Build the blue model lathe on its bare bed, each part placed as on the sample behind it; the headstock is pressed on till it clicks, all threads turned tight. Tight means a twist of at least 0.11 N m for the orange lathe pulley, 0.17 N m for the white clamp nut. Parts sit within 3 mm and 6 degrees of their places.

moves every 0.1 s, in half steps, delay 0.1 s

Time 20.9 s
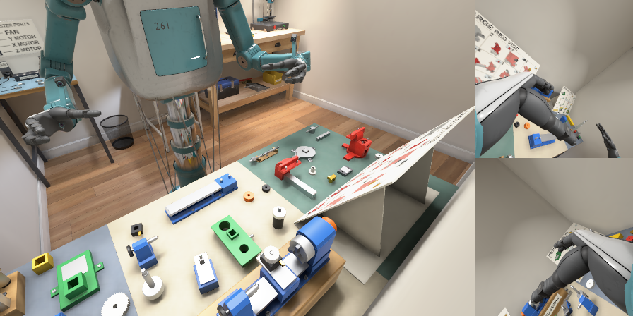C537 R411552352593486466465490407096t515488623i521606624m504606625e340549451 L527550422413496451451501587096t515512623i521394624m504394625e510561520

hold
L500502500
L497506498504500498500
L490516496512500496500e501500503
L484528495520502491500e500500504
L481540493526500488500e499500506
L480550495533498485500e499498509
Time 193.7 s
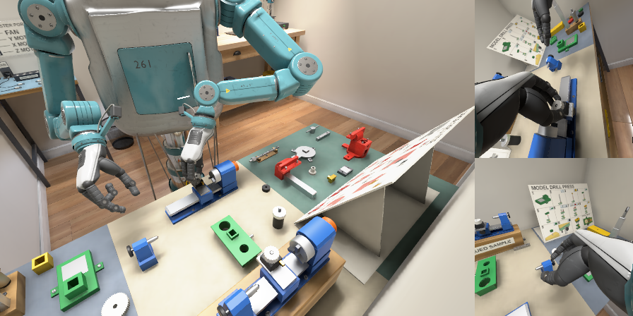C537 R436589333563576486478500402020t516523625i515572625m507544574e359581407 L468604369502600499543500590016t516468623i524436625m506437624e548544413

L502498502502596502500m500505498
L502498502502586502500
L500498502502578500500t500494498i499505499m500504499
L500498500502566500500t500499500i500501500m500501500
L500498500500548500500t501501500i500499500m500499500
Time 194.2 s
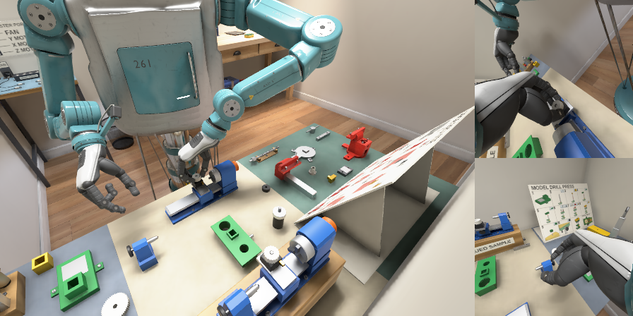C537 R436589333563576486478500402020t516523625i515572625m507544574e359581407 L468604368501600499594499533016t514467623i524436625m506436625e548521401

L500498500500526500500t501501500i500498500e486478480
L500500500500504500500t500499500i500500499m500500499
L500500500500478500500t500500499i500499500
L499500504502458500500t500501500i500499500m500499500e519530527
L497500503502440500500e531578556
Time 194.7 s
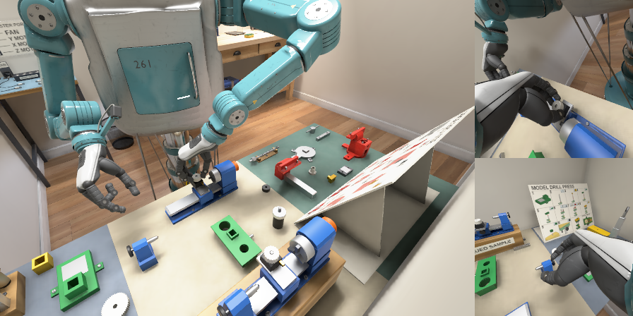C537 R436589333563576486478500402020t516523625i515572625m507544574e359581407 L468604368501600499596499527020t515469623i524434625m506434624e548521400

L500502502500426500500t500501500m500499500
L502500498498414500500
L501500496498404500500
L500500498498400502500e468588526
L500500500498398502500
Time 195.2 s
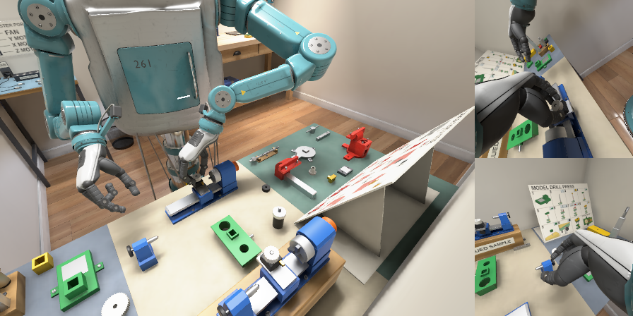C537 R436589333563576486478500402020t516523625i515572625m507544574e359581407 L468604369501600500554499584022t515470623i524434625m506433624e548545413

L500498500498396500500
L498498500498396500500t500503501m501499501e415572487
L498500500498410498500t500499501i500499500m501503501
L498502502500432498500
L498502502500458498500t500497500m500505500
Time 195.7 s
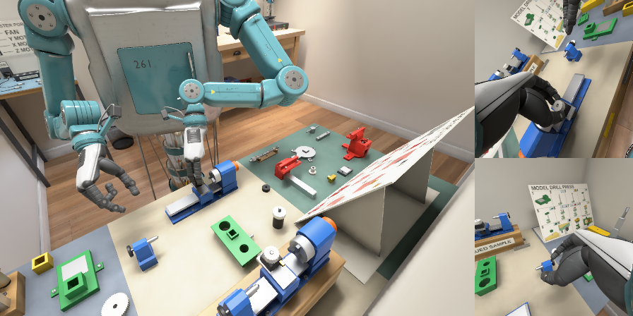C537 R436589333563576486478500402020t516523625i515572625m507544574e359581407 L468604368500600499472501596023t515471624i524433625m507434625e530562412

L498500500500480500500t500498500i500502500m499501500
Lt501493498i499505499m499503498
Lt501490497i499506499m500504498
Lt501495499i500503500m500502499
L500500500t501495498i500504499
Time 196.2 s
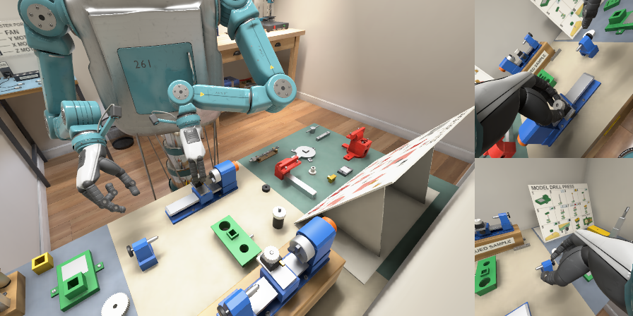C537 R436589333563576486478500402020t516523625i515572625m507544574e359581407 L467604369500600499458501591017t515467624i524435625m506437624e527563412

Lt501493498m500503499
Lt501492498i499505499
Lt500491498m500504499
L500500498502504500500i499506499
L500500498502522500500t501490497i499507498
L500500498502544500500t501489497m500504499e543470499
L500500500500570500500i499507498
